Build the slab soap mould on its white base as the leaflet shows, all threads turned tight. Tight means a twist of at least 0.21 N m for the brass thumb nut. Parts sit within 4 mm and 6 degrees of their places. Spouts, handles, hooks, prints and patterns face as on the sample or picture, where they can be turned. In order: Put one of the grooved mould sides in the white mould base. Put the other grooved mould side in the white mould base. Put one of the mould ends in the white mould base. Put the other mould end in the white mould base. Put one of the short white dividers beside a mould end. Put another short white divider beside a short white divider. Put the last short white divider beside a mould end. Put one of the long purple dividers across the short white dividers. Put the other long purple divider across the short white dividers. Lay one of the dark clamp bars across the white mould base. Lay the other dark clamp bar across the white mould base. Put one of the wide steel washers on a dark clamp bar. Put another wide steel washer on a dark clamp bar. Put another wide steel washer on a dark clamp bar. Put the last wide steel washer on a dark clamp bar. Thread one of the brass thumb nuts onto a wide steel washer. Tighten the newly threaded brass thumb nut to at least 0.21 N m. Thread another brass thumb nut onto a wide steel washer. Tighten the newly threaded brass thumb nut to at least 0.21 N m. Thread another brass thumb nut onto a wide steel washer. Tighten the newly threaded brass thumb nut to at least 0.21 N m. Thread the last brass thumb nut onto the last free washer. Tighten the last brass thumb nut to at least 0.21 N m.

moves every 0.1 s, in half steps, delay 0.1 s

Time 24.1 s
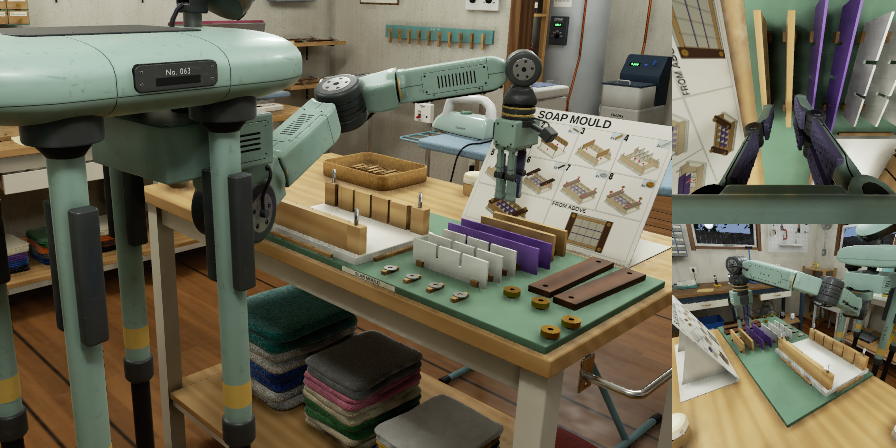C518 R592597606499600500425499433026e504554614

R532530501
hold
R503506502
hold
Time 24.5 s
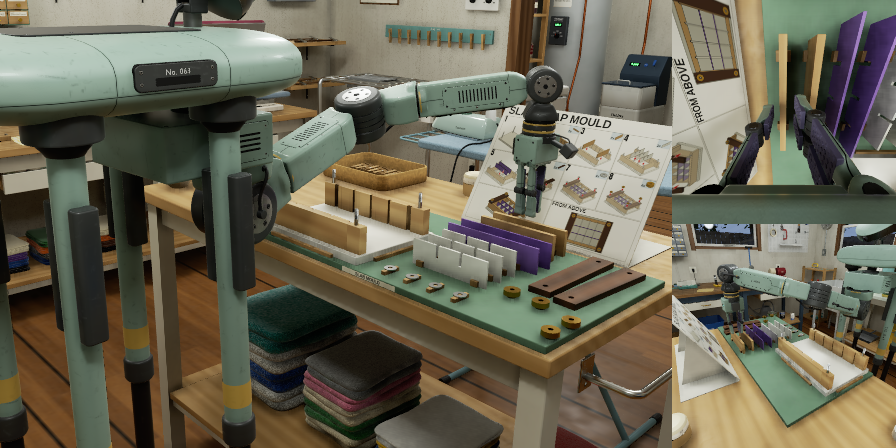C518 R600603606500600500425500433026e512559611

hold
hold
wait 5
R500504500
R500510500
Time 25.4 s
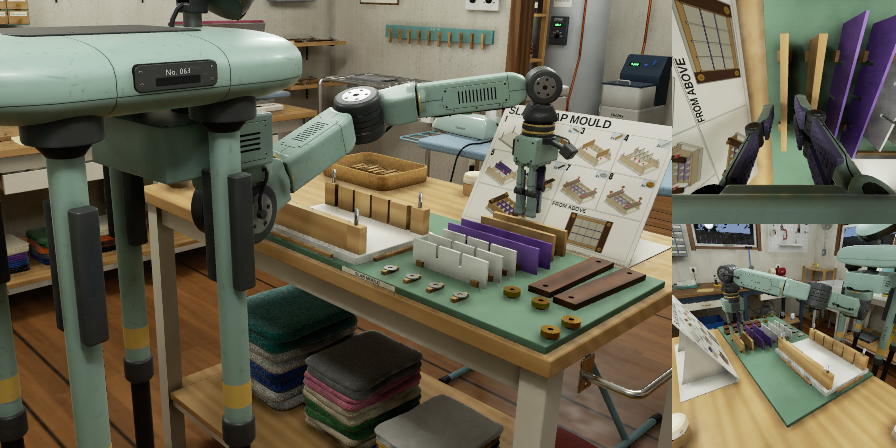C518 R600603606500600500425500433026e511559611

R499522502
R499532502
R499540502
R500540500
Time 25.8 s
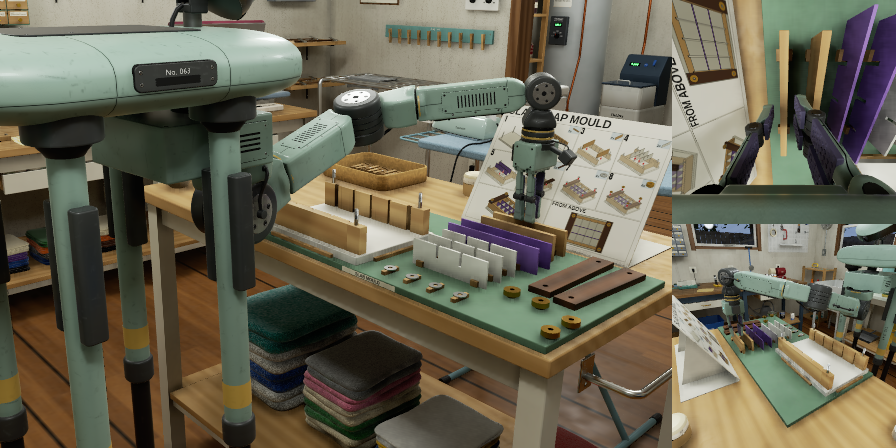C518 R600607606500600500425500433026e511560612

R500530500
R501518498500500500474
hold
R500500500
